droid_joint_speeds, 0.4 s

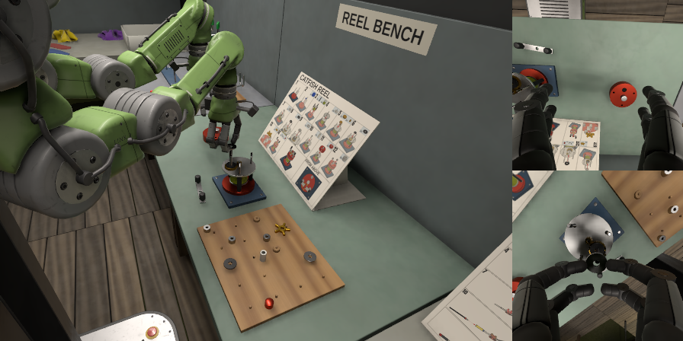R joints -45 11 60 33 131 133 -52, 443 160 153, 0 0 -100, -67 -74 1, 23, tips 18 -21 131, 18 19 131, -18 12 128, -18 -13 128. L joints 26 -17 79 56 106 164 -9, 444 373 199, 0 0 -100, -1 100 0, 126, tips 18 74 147, 18 -74 147, -18 -74 147, -18 74 147. Torso joints 780. Base. Camera 191 -527 588, 38 73 -57, 90 -42 6

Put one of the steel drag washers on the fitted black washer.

[0.00, 0.01, -0.21, 0.08, 0.14, -0.21, 0.14, 0.93, 0.000, 0.000, 0.000, 0.000, 0.000, 0.000, 0.000, 0.000, 0.000, 0.000, 0.000, 0.000, 0.00, 0.00, 0.00, 0.00, 0.00, 0.00, 0.00, 0.00, 0.000, 0.000, 0.000, 0.000, 0.000, 0.000, 0.000, 0.000, 0.000, 0.000, 0.000, 0.000, 0.000, 0.000, 0.000, 0.000]
